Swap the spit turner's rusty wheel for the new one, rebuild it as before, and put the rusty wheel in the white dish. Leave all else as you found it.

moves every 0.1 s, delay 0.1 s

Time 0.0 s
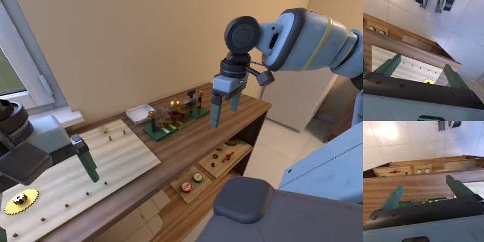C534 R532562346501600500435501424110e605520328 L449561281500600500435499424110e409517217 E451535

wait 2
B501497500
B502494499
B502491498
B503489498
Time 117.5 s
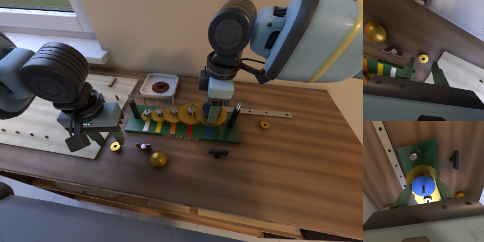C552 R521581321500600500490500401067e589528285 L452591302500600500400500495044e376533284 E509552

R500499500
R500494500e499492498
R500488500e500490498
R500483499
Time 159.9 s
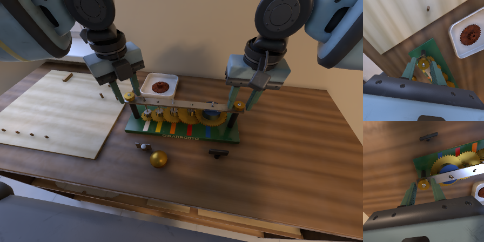C552 R538574320500600500400500493037e602521278 L462575328500600500563500578037e392531297 E509552

R500500500500444500500e501506501 L500499500500444500500
R500500500500443500500 L501500500500444500500
R499500500500443500500e500505501 L500500500500444500500e499494499
R500501500500444500500 L500500500499444499500
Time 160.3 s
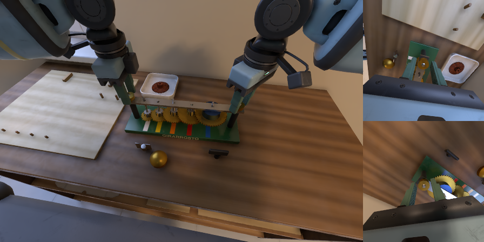C552 R538573319500600500439500421037e602524278 L462575328500600500484500599037e392529297 E509552

R500500500501444500500 L500500500499444499500
R500500500500444500500e500505501 L500501500499444500500
R500500500500444500500 L500500500500443500500
R500500500501444500500 L500499500500443500500e501493499
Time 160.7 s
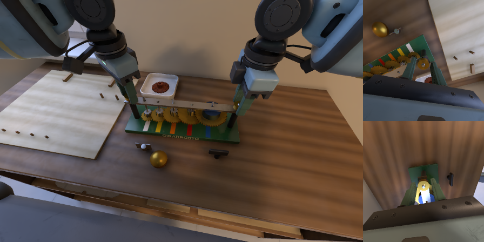C552 R538574320500600500517500402037e602527279 L462575328500600500416500555037e392528296 E509552

R500500499501444500500e500504501 L500500500499444500500
R500500500500444499500 L500500500499444500500
R500500500500443500500 L500500500500444500500
R500501500500444500500e500505501 L500501500500444500500
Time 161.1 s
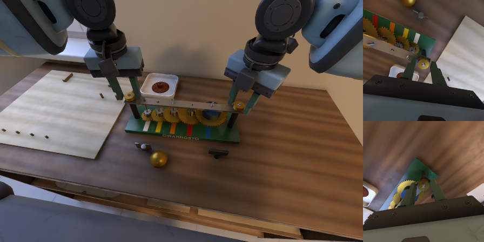C552 R538574320500600500585500447037e602530280 L462575329500600500403500474037e392526296 E509552

R501500500500444500500 L501500500499444500500e500495499
R500500500500444500500 L500499499499444499500
R500500500501444500500 L500499500500444500500
R500501500501447500500e500503500 L500501500500447500500e501495499
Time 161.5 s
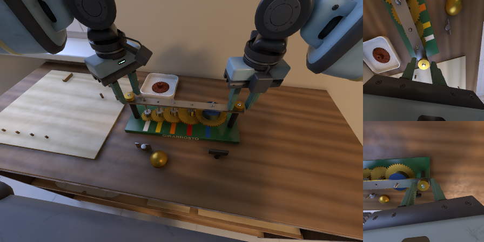C552 R538574320500600500596500527037e602531280 L462575328500600500454500411037e392524296 E509552

R500500500500467500500 L500500500500467500500
R500500500500488500500 L500500500500488500500
hold
R500500500500500500476 L500500500500500500476
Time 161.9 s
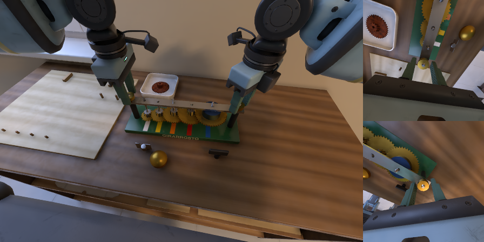C552 R538574319500600500578500563037e602531280 L462575328500600500493500400037e392523295 E509552

hold
hold
hold
R500500500500504500500 L500500500500504500500
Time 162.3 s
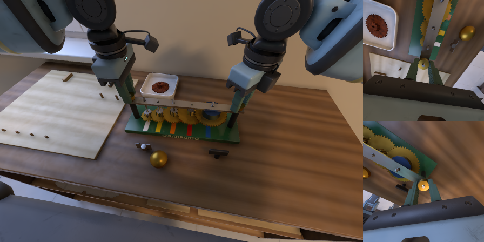C552 R538574319500600500578500563025e602531280 L462575328500600500492500400025e392523295 E509552

R500500500500523500500 L500500500500522500500
R500500500500542500500 L500500500500542500500
R500500500500551500500e500494499 L500500500500552500500e499502500
R500500500500553500500 L500500500500554500500
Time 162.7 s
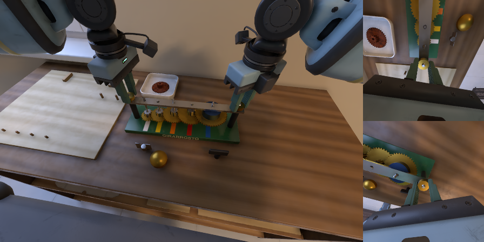C552 R538574319500600500597500526025e602530279 L462575328500600500453500412025e392524296 E509552

R500500500500554500500 L500500500501554500500
R500500500500554500500e501494499 L500500500501554500500
R500499500500553501500 L500500500501554500500e499503500
R500499500500553501500 L500500500501554500500
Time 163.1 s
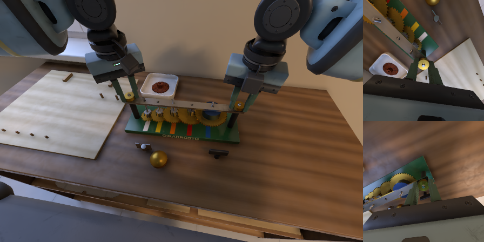C552 R538574319501600500586500449025e602528279 L462575328500600499404500473025e392526296 E509552

R500499500500554501500 L500500500501555500500
R500499500500554501500e500496499 L500500500501554499500e499503500
R500499500500554501500 L500500500501554499500
R500499500500553500500e501494498 L500500500501554500500
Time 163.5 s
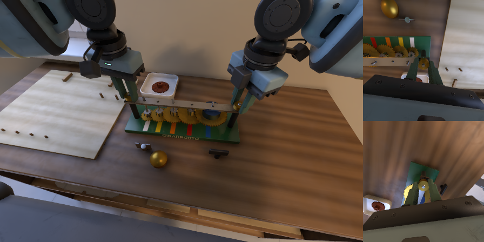C552 R538574319500600500524500403025e602527279 L462575328500600500414500550025e392528296 E509552

R500499501500553500500 L500500500501554500500
R500499500500554500500e500492498 L500500500501554500500e499501500
R500499500500554501500 L500500500501554500500
R500499500500550501500 L500500500501550500500
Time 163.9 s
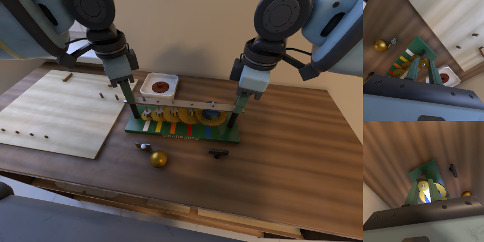C552 R538574319501600500447500415025e602524278 L462575328500600500476500597025e392529297 E509552

R500499500500531500500e500496499 L500500500501532500500
R500499500500511500500 L500500500501512500500
hold
hold
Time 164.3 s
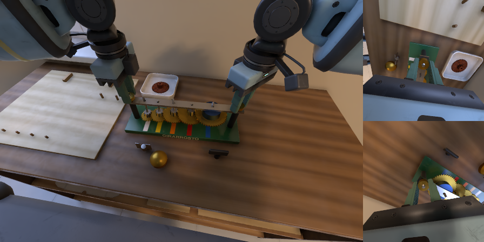C552 R538574319500600500420500441025e602523278 L462575328500600499515501599025e392530297 E509552

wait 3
R500498501
hold
hold
R500498500500523500500 L500500500501523500500
R500498500500546500500e500493498 L500500500501546500500e500500501
R500498501500555500500 L500500500501555500500
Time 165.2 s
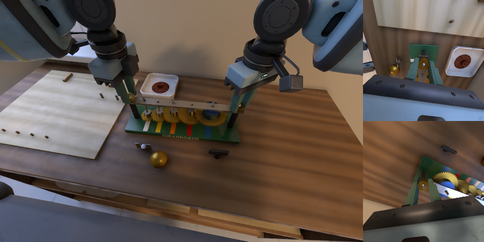C552 R538574319500600500408501460025e602523278 L462575328500600499537501593025e392531297 E509552

R500498501500556501500e499491498 L500500500501555500500
R500498501500556501500 L500500500501556500500
R500498500500553500500 L500500500501553500500
R500498500500535500500e499494499 L500500500500535499500e498500500
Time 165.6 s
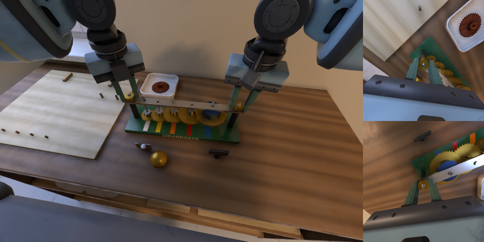C552 R538574319500600500411500546027e602519277 L462575328500600500595500531027e393532297 E509552

R500499500500515500500 L500500500500515499500
hold
hold
R500499500500501500510 L500500500500501500510
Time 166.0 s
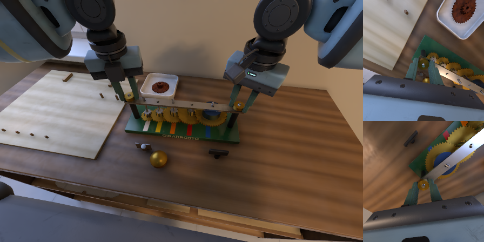C552 R538574319500600500417500556027e601518277 L462575328500600500598500519027e392532297 E509552

R500499500500501500509 L500500500500501500509
hold
hold
R500499500 L500499500
R500494500 L500494500
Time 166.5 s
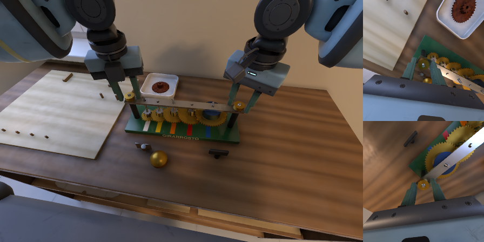C552 R538573320500600500418500557036e601518277 L462575328500600500598500518036e392532297 E509552

R500489500 L500489500
R500487500 L500487500
R500489500500496500500 L500489500500496500500
R500493500500477500500e499498500 L499494500500477500500
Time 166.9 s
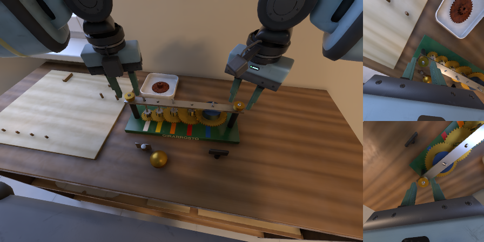C552 R538569320500600500417500556036e601516277 L462571328500600500598500519036e393530297 E509552

R500498500500456500500e500503501 L500498500500457500500
R500500500500446500500 L500500500499447500500
R500501500500445500500 L500499499499448500488
R500500500500445500500e501507502 L502494495500464500500e500493498
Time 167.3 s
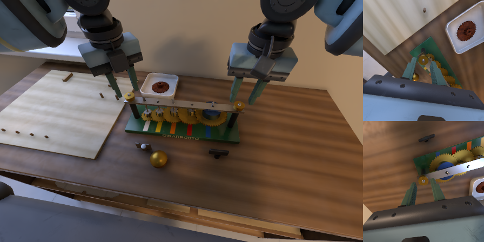C552 R538568319500600500400500496036e601519277 L462569328500600500569500573036e393529297 E509552

R500500500500444500500 L504491488500482500500e500489498
R500500499500444500500 L508494475500488500500
R499499499500448500494 L512503464500487500500
R497493495500465500500 L514513459499486500500
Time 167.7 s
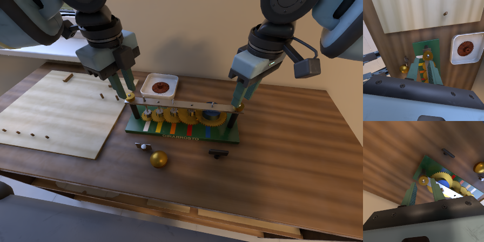C552 R538568319500600500434500424036e602523278 L465568321500600500543500590024e393526296 E509552

R494487489501482500500 L514522460499485500500
R487489476501489500500e500490497 L511531466499484500500
R481495465500488500500 L509536473499485500500
R478508461499487500500 L506532483500488500500e502509503
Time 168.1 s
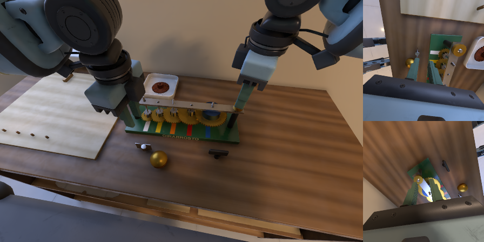C552 R534564312500600501460501408030e602520277 L471578305500600500522500598024e394530298 E509552

R479521463500486500500 L503525492500491500500
R484534470500486500500 L501516498500495500500
R489540480500487500500 L500508500
R494537489499489500500e499518505
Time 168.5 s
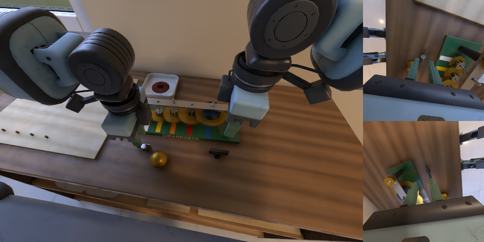C552 R527574298500600501480501402030e601526280 L472587302500600500511500599024e395532299 E509552

R497528495499492500500e498512503
R499517498500496500500
R500508499
R500502501
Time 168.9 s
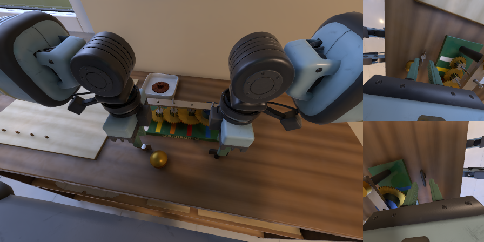C552 R526585295501600500489500401030e600530280 L472588302500600500511500599024e395533298 E509552

hold
R500500500
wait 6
R500501500
hold
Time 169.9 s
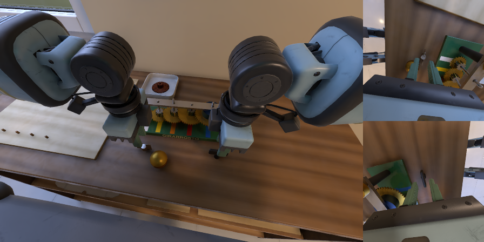C552 R526585296500600500489500401030e600530280 L472587302500600500511500599024e395533298 E509552

hold
hold
R500507500 L500508500
R500515500 L501515500
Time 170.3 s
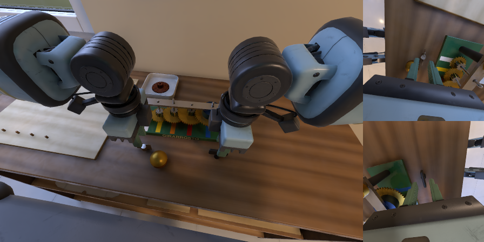C552 R526587296500600500489500401030e600530281 L472589302500600500511500599024e395533299 E509552

R500518500 L501518500
R501515500 L500515500
R500510500 L500510500
R500505500 L500506500
